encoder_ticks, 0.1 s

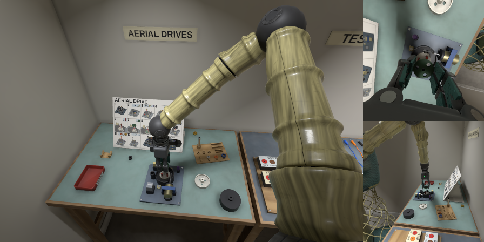R joints 121 35 31 119 -83 -45 11, 624 -205 948, 0 0 -100, -84 55 0, 45. Torso joints 774. Base. Head -27 39. Camera 126 -40 1633, 69 -36 -63, -46 -89 0
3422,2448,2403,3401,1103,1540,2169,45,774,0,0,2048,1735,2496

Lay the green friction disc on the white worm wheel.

3413,2443,2399,3398,1095,1548,2175,35,774,0,0,2048,1735,2496
